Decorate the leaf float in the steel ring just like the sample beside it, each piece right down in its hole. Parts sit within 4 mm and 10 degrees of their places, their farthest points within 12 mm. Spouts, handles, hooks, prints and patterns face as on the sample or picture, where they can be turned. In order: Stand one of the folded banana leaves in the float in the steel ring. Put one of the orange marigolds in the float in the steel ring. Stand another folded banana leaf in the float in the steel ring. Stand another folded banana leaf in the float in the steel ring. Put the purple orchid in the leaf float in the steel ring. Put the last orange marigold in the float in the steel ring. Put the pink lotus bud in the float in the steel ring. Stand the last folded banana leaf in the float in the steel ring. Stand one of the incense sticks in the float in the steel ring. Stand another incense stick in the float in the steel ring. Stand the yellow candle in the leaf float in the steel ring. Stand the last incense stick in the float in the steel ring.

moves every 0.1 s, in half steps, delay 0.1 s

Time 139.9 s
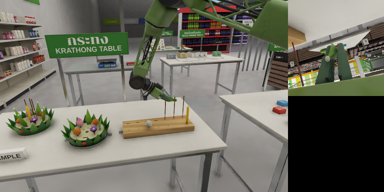C521 R538601483574564519484489598009e535462429

R421456449512488529500
R419460449509488531500
R415464448509488531500
R414468446507488532500
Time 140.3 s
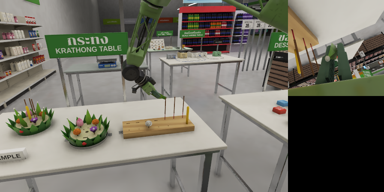C521 R520592472556577532479476595009e533446413

R412470443505488532500
R412470443505490534500
R410474443502490535500
R410476443502490535500
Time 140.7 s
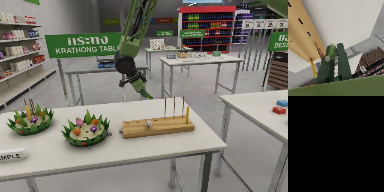C521 R500585460532586539478467592009e533434400

R411478441500490535500
R409482440498492534500
R407484440496492534500
R405488438494492536500
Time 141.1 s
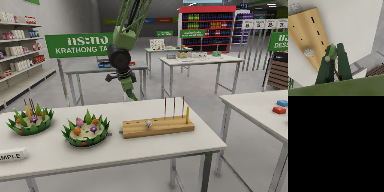C521 R480581447507591540481462591009e532427389

R406492436492492535500
R408496436490492535500
R406500436489492532500
R407506438487492532500
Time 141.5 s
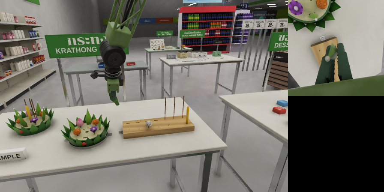C521 R459580433481592534486464592009e529426382

R408516436485494529500
R411526439483494529500
R417540442482494525500
R426554448483494521500
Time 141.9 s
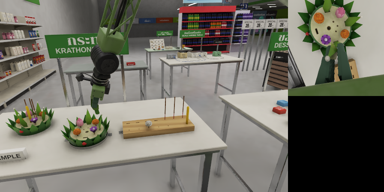C521 R440585419461590522488472595009e523432379

R441568460485496513500
R461574475488498508500
R481568485493498503500
R491552494
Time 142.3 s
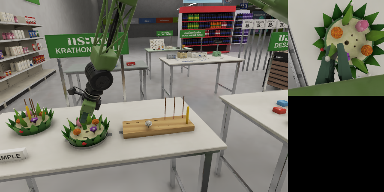C521 R431600412455588513488480597009e514444380

R496526499498500500500
hold
R502500500
hold
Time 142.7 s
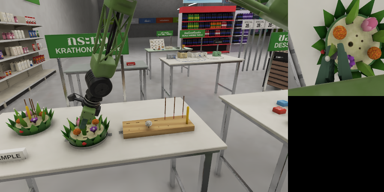C521 R430603412455589512488480597009e512447381

hold
R500508502502498500500
R500516502
R500518502500498500500
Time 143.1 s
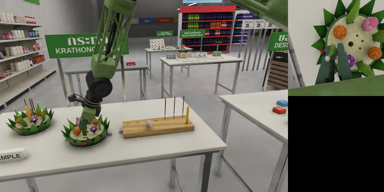C521 R430605412455588513487480597009e512449381

R500512500
R502512500
R500514500
hold
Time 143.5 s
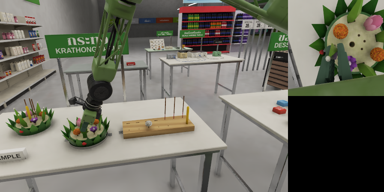C521 R430607412455588512487480597009e511450382

hold
R500502500500500500506
R500502500500500500497
hold
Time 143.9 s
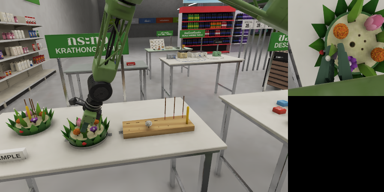C521 R430608412455588512486480597015e511451382

R500500500500500500494
R500498500
R500500500
R500510500500500500497
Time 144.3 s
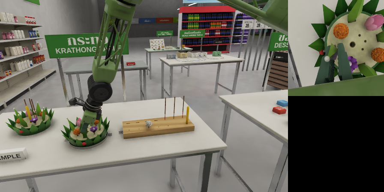C521 R430608412455588512486480597010e511451382

R500524500
R500532500
R500532500
R500520500
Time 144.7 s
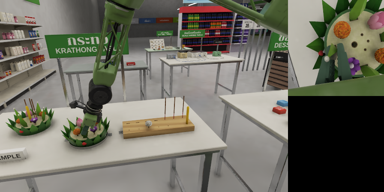C521 R430612412454588512486480597008e509454383

hold
R500508500
hold
R500506500500500498512
hold
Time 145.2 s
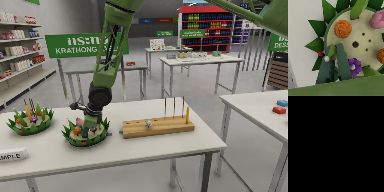C521 R430613412455588512486480597008e509455383

hold
R500500500
hold
hold
R504488499
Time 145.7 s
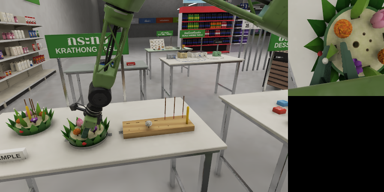C521 R430614412455589512486480597020e508455383

R507474495
R512456492
R519442490
R529426490500502502500
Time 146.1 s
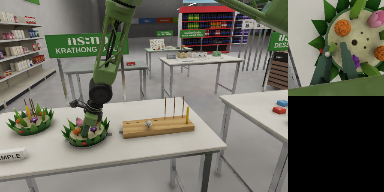C521 R432607411455589512486480597020e512447381

R543422493498504502500
R564438508494510501500
R583460521492516500500
R594474529489520502500
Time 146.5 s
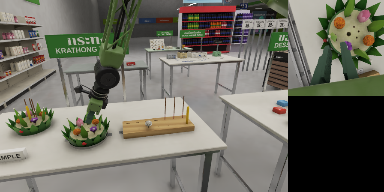C521 R444592411455588512492482598020e523433381

R596478530489522502500
R595482532490522500500
R595486532490524500500
R595488534491524502500
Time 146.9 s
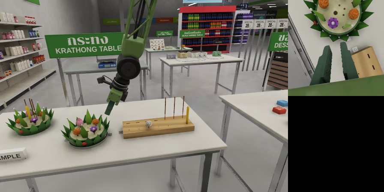C521 R464587418456589513509490599020e534424388

R594490536493524503500
R594492536494524501500
R594492536494526501500
R596492536494528501500
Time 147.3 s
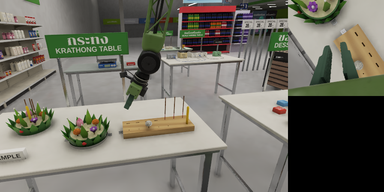C521 R488584426457589517530496595020e545418395

R596494538494526501500
R596496540496526501500
R596496540498528502500
R596498540498528500500
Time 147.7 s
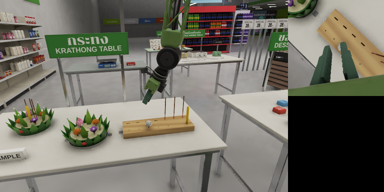C521 R507583434459589522547500588020e555414403

R595500542498530500500
R595502542500530500500
R593506542500528500500
R587510542500528498500
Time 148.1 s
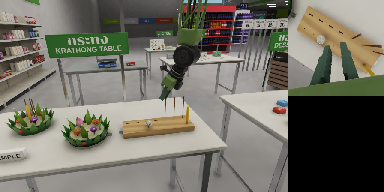C521 R530584444465589530567501574020e565413411

R577516542500526498500
R556520535500520498500
R533524526500512498500
R513516513500506498500
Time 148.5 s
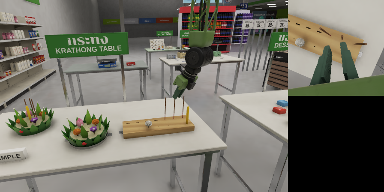C521 R543587451471589535577501564020e570416419

hold
hold
R500500500
R498504502
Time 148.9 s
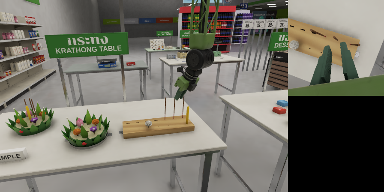C521 R544588452472589535578500563020e570417420

R492522508
R486542517
R485550521
R488542516
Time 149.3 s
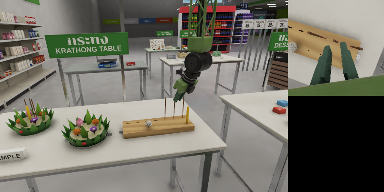C521 R541596455472589535578500563020e566424424

R491530512
R492524510
R495516505
R497508503
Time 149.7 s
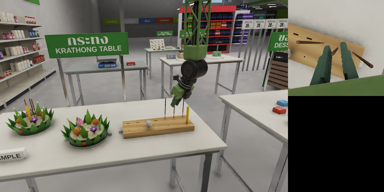C521 R540601457472589535578500563020e563429428

hold
R500500500
R500500500500500500480
hold
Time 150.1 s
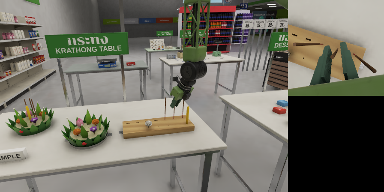C521 R539602457472589535578500563020e563430428

R500500500
hold
hold
hold
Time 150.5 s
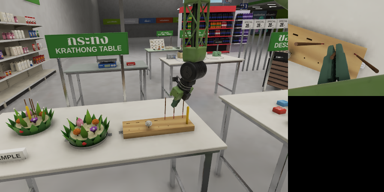C521 R539602457471589535578501563003e563430428

hold
hold
R503486503
R503468503
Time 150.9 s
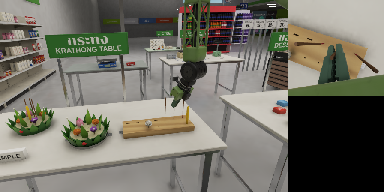C521 R539602457470589534578502563003e563429428

R502446502504500499500
R500432502506500501500
R492412500509498504500
R482396500511498507500
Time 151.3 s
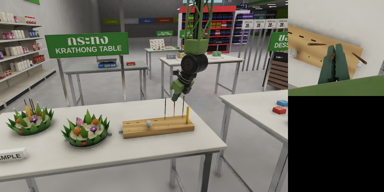C521 R539589457470588537578500563003e569417419

R469392499511494505500
R457398499514490503500
R441408497512488501500
R430416492510488500500
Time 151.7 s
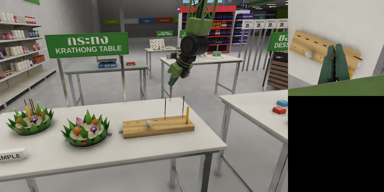C521 R529564457465583544573495568003e575401403

R416428489511486498500
R407442487509482496500
R399458485505480495500
R395472483503480497500
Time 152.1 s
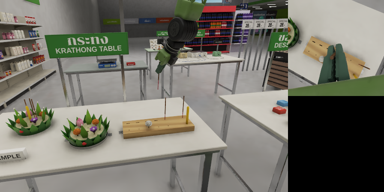C521 R512552455462581545565489575003e573396391

R394482478501480496500
R393492476499480494500
R391502473499480496500
R391508473497480497500
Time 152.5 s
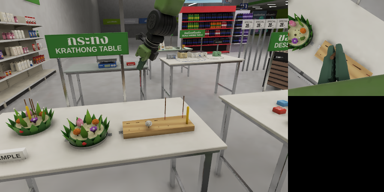C521 R489548450459583539553487584003e563400387

R392514471497480497500
R392520469497480497500
R393526468495480497500
R394528468494480499500
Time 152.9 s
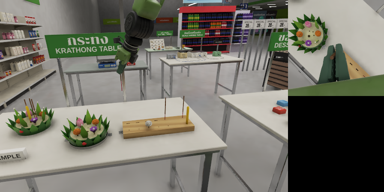C521 R463554443456585528537489592003e550409386

R396534468494480501500
R399542467494480501500
R403550468494482501500
R409556469494482501500
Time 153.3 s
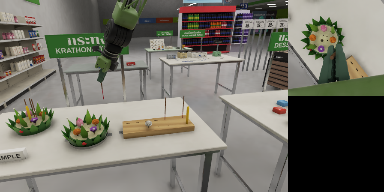C521 R441563436453587518524493597003e536421387

R416566471494484501500
R428576475494486501500
R443582479494490501500
R462582485494492499500
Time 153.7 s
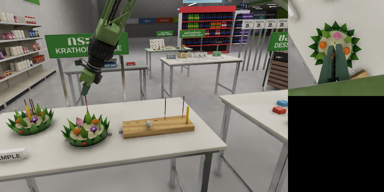C521 R426577431452587509514497599003e523437389

R479570493495496497500
R490554498497498497500
R498526498
R502508500
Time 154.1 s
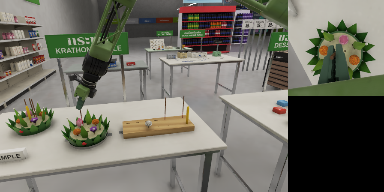C521 R422591429454588505511500599003e518447391

hold
hold
R500508500
R498516500
